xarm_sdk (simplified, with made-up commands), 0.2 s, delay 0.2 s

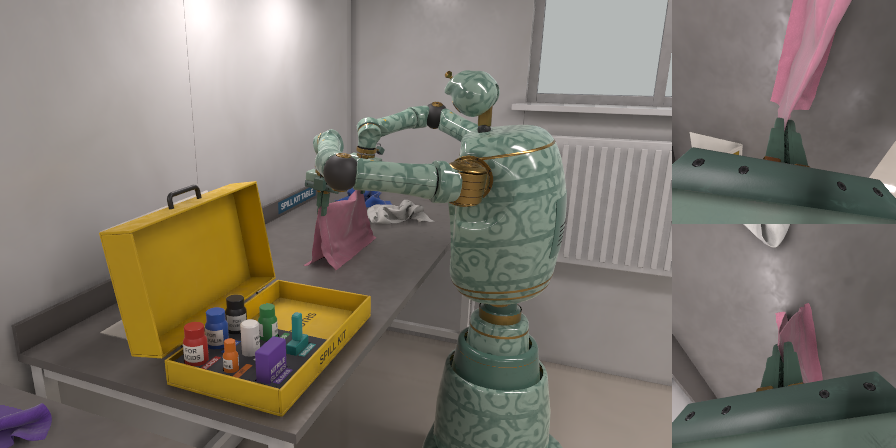R 529 -147 178, 13 0 -99, -99 1 -13, 3. L 530 155 178, 12 0 -99, -99 -1 -12, 3. Base. Camera -253 1681 667, 41 -86 -30, -90 -43 -1
right.set_servo_cartesian([528.6, -146.7, 178.4, -172.7, 0.2, -90.3])
right.set_gripper_position(20)
left.set_servo_cartesian([529.8, 155.4, 178.0, -173.2, 0.0, -89.5])
left.set_gripper_position(20)
base.move(0.0, 0.0, 0.0)

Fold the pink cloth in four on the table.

right.set_servo_cartesian([582.0, -146.7, 200.6, -166.5, 0.2, -90.4])
right.set_gripper_position(0)
left.set_servo_cartesian([582.7, 156.3, 200.3, -166.7, -0.1, -89.5])
left.set_gripper_position(0)
base.move(0.0, 0.1, 0.0)
